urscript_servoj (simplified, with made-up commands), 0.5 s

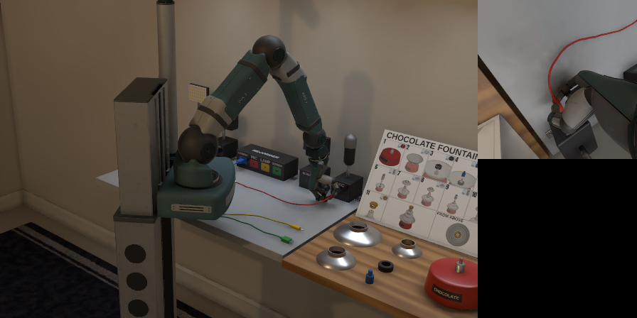R joints -41 39 113 11 -125, 468 312 28, 74 0 -67, -64 31 -71, 2, tips 17 34 106, 18 58 108, 7 45 63. Torso joints 602. Base. Camera 355 -1684 946, -10 92 -37, 99 11 1
servoj([-0.7237, 0.6868, 1.9781, 0.1916, -2.1832])
rq_move(249)
set_thumb([0.017, 0.034, 0.106])
set_index([0.018, 0.058, 0.108])
set_middle([0.007, 0.045, 0.063])
set_torso([0.602])
set_base([0.000, 0.000, 0.0000])

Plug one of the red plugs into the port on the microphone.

servoj([-0.7293, 0.6984, 1.9551, 0.1995, -2.1738])
rq_move(255)
set_thumb([0.018, 0.040, 0.103])
set_index([0.019, 0.052, 0.104])
set_base([0.000, 0.000, -0.0005])
